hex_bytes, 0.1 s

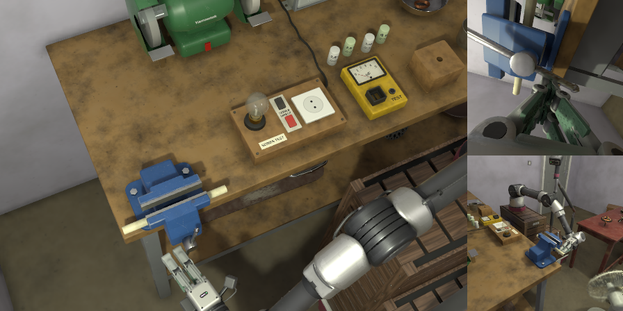R -88 1286 421, -59 0 81, 0 100 0, 0. Camera 1294, 3 88 47, 100 -4 0

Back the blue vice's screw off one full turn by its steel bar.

9147F57CA7FF8987FFFFF
